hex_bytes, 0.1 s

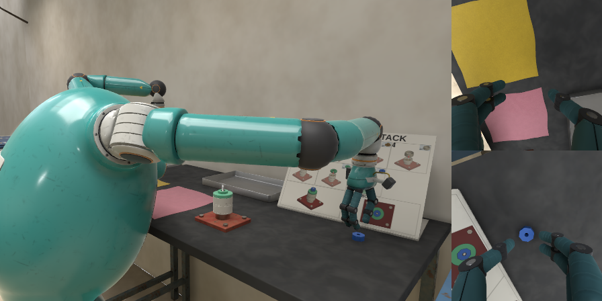R 353 303 796, 0 100 1, -83 1 -55, 39, tips 0 -28 145, 12 28 147, -12 28 147. L -281 189 1325, 0 100 -1, 85 1 52, 68, tips 0 43 145, 12 -42 146, -12 -42 146. Base. Camera 356, 0 15 99, 100 -1 0

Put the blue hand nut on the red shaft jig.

8047F981B7FF8038F4B0780080080080080080080080080080080080080080080073A800800800800800800800800800800800800
